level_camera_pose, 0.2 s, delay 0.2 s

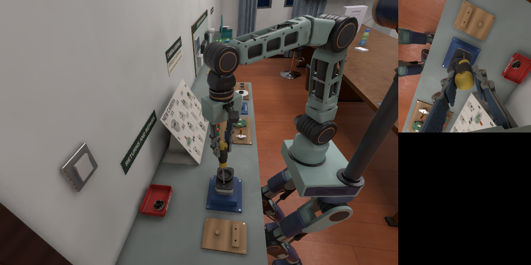R 42 436 478, 1 100 -1, -86 0 -51, 31. Base. Camera 731, -4 61 79, 100 7 0
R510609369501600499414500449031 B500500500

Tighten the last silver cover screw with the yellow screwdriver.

R512609369500600499407501536000
